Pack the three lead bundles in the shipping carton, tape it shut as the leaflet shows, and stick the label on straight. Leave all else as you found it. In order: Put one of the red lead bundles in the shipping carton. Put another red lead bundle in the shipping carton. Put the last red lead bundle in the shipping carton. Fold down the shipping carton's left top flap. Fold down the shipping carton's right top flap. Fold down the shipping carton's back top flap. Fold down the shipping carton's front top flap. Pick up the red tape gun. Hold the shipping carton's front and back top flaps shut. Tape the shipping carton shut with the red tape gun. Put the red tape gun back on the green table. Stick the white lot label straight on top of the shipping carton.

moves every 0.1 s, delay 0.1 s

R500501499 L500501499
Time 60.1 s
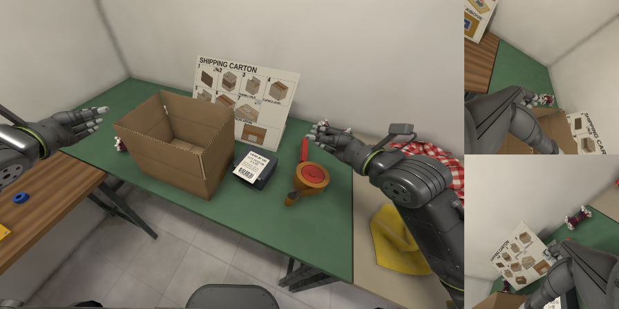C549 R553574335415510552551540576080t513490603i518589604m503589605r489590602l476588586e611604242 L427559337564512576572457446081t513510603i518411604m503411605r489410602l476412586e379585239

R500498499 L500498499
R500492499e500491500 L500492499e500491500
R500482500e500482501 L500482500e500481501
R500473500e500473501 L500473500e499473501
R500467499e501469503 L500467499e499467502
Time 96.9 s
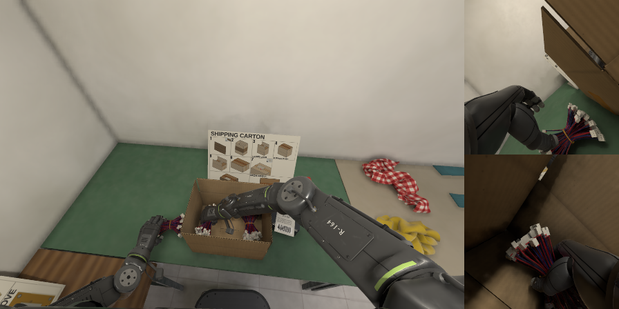C549 R478694324493600501401493510013t513526605i518552605m503551606r490552602l477555592e544596299 L436672310505584554492554416051t513492604i518429605m503429605r490429602l477427592e392601224

Rt500502499l500497500
hold
Rt499502499
Ri501499500l501499500
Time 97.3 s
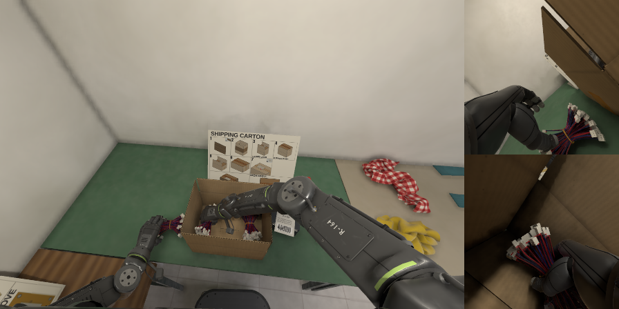C549 R478694324493600501401493510013t513526604i517552605m503551606r490552602l477553592e544596299 L436672310505584554492554416051t513492604i518429605m503429605r490429602l477427592e392601224

Rt499497500i501504500m500505500r500504500l500503500 L501503501t500504500i500496500m500496500r500495500l500496499
Rt499490500i501511500m500510500r500509500l501510500 L502512506500498500500t500507500i500493500m500494500r500493500l500494498
Rt499483500i500518500m500513500r500514500l500514500 L503521513500497500500t500506500
Rt500483500i500517500m500514500r500511501l500517500 L504530518500495500500m500497500
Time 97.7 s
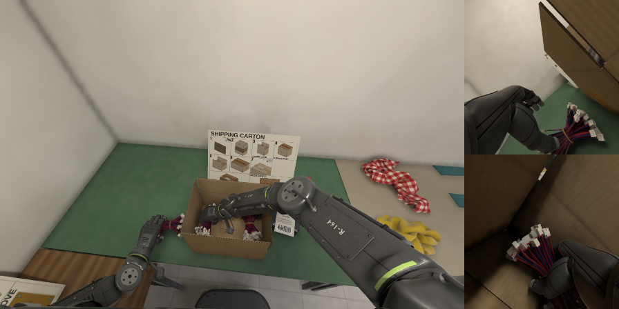C549 R478694324493600501401493510031t512518604i518562606m503560606r490561602l477562592e544596299 L437675312505584554493554416062t513498605i518423605m503424605r490423602l477422590e394604225

Rt500490500i500509500m500511500r500511500l500511500 L504533521500495500500l500499500
Rm500507499 L503534521
R500498499m500505499 L502532519500497500500
R500490499 L502528516
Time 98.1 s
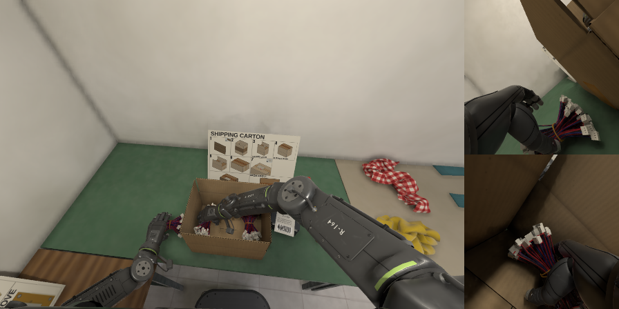C549 R478694324493600501401493510050t512508604i518572605m503570605r490571602l477573592e544596299 L437684318502584554497554416064t513499605i518422605m503423605r490422602l477421590e400611228

R501479499m500503500 L501524514
R501467499 L501520512
R502457499 L500516509
R504448498m500499500
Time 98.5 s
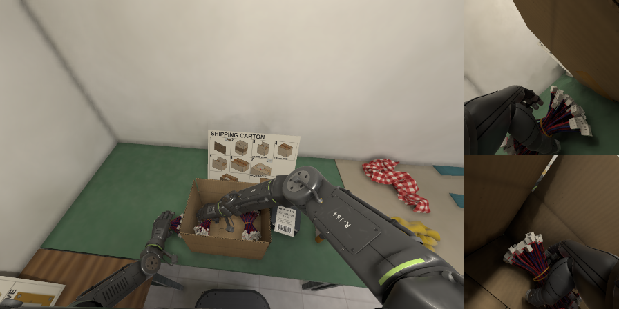C549 R478685324493600501401493511052t512508604i518571606m503572605r490572602l477573592e548588304 L438692323502584554498554416064t513499605i518422605m503423605r490422602l477421590e407617234

R506441497499500501500
R509435496499500503500
R511431495500499506500m500499500
R512429495500499508500
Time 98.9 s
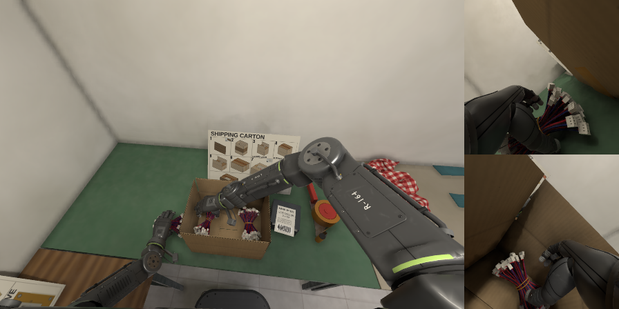C549 R480666323490600502401490511051t512508604i518571606m503572605r490572602l477573592e556571311 L438693324502584554498554416063t513498605i518422605m503423605r490422602l477421590e408617235

R514427494500500510500
R519428495499501511500 Lt500502500
R528434497499502512500
R543448501497505513500
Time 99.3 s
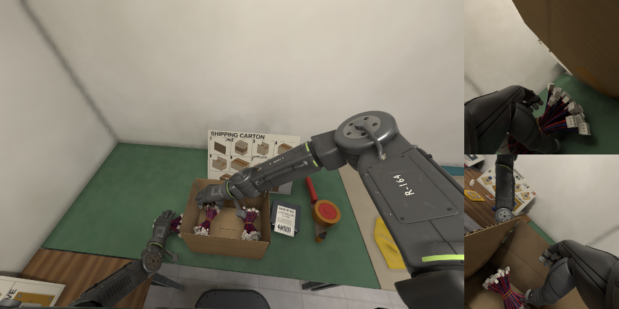C549 R484645322481598502403481511051t512508604i518571606m503571605r490572602l477573592e567560311 L438693324502584554498554416063t513498605i518422605m503423605r490422602l477421590e408617235

R557463504495508512500
R568478505492509510500e576497464
R574486504490509507500e569498460 Lt499503500
R576491501489508505500e561494459
